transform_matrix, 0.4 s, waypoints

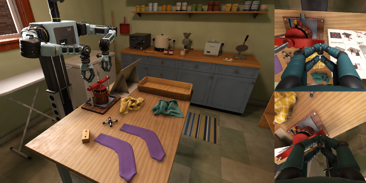R 385 -121 272, -1 1 -100, -52 -85 0, 0, tips 18 -6 130, 19 7 130, -19 5 131, -19 -7 131. L 389 114 273, 0 -1 -100, -1 100 -1, 0, tips 18 7 130, 19 -5 131, -19 -7 130, -19 6 130. Base. Camera 1124 -939 725, -35 81 -47, 92 39 0
right matrix: 0.854 -0.520 -0.006 0.385 -0.520 -0.854 0.008 -0.121 -0.010 -0.003 -1.000 0.272; gripper: 0.000; thumb: 0.018 -0.006 0.130; index: 0.019 0.007 0.130; middle: -0.019 0.005 0.131; ring: -0.019 -0.007 0.131
left matrix: -1.000 -0.008 0.000 0.389 -0.008 1.000 -0.012 0.114 0.000 -0.012 -1.000 0.273; gripper: 0.000; thumb: 0.018 0.007 0.130; index: 0.019 -0.005 0.131; middle: -0.019 -0.007 0.130; ring: -0.019 0.006 0.130
base: 0.000 0.000 0.000

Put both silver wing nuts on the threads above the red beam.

right matrix: 0.854 -0.520 -0.004 0.384 -0.520 -0.854 -0.002 -0.122 -0.002 0.003 -1.000 0.257; thumb: 0.018 0.024 0.111; index: 0.020 -0.038 0.080; middle: -0.018 -0.041 0.073; ring: -0.019 0.039 0.079
left matrix: -1.000 -0.008 -0.007 0.390 -0.008 1.000 -0.018 0.113 0.007 -0.018 -1.000 0.257; thumb: 0.018 -0.024 0.109; index: 0.019 0.041 0.078; middle: -0.019 0.038 0.077; ring: -0.019 -0.039 0.080
